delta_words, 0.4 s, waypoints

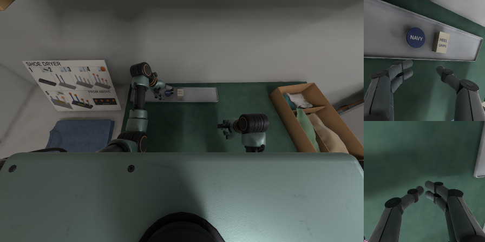R 230 613 221, -6 97 24, 0 -24 97, 2, tips 0 -10 146, 12 9 147, -12 9 147. L -91 617 452, 39 91 13, 91 -40 8, 47, tips 0 33 146, 12 -31 147, -12 -31 147. Base. Head 0 66. Camera 705, 0 91 41, 100 0 0

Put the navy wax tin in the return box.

R left 24 down 1 away 63 tipnear 3 ccw 1 tipleft 4 open 68t500466499i500534499m500534499 L left 3 down 4 away 24 tipaway 4 cw 25 tipleft 6 open 15t500507500i500492500m500492500
